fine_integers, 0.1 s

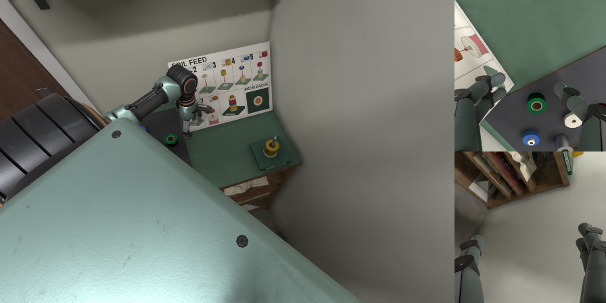R 165 -184 28, 77 36 -52, 57 -2 82, 126, tips 0 -75 146, 12 74 147, -12 74 147. L 397 453 130, 0 0 -100, -91 -42 0, 68, tips 0 43 146, 12 -42 147, -12 -42 147. Base. Head 39 61. Camera 101 42 822, 37 30 -88, 63 -78 0
16456,-18430,2762,15635,18592,12358,12610,0,-7493,14557,1152,7365,14673,-1151,7365,14673,39741,45317,13020,26449,-16881,2,6785,0,4306,14563,1152,-4194,14662,-1151,-4186,14678,0,0,0,6803,10704

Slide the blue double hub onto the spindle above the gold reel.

16446,-18425,2763,15637,18588,12351,12610,0,-7487,14560,1152,7360,14675,-1151,7360,14675,36984,50109,12824,26448,-16865,9,6818,0,4247,14564,1151,-4228,14664,-1151,-4174,14680,0,5,-3,6801,10704
